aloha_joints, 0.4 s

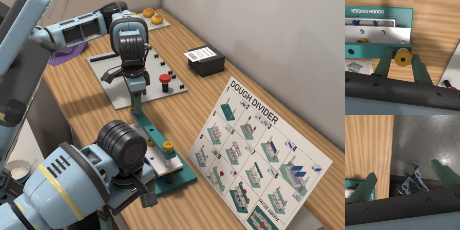R joints 141 64 -93 104 -76 105 -99, 468 -363 1058, 0 0 -100, -64 -77 0, 110. L joints 123 37 -82 116 98 -98 -82, 434 138 983, 0 0 -100, -32 95 0, 39. Torso joints 385. Base. Camera 577 -953 1789, -2 79 -61, 100 2 -1
[2.150, 0.653, -1.428, 2.026, 1.712, -1.714, -1.429, 0.36, 2.469, 1.114, -1.624, 1.816, -1.322, 1.825, -1.720, 1.00, 0.385, 0.000, 0.000, 0.000]

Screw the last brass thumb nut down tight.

[2.185, 0.656, -1.469, 2.026, 1.728, -1.685, -0.581, 0.36, 2.469, 1.114, -1.624, 1.816, -1.322, 1.825, -1.720, 1.00, 0.385, 0.000, 0.000, 0.000]
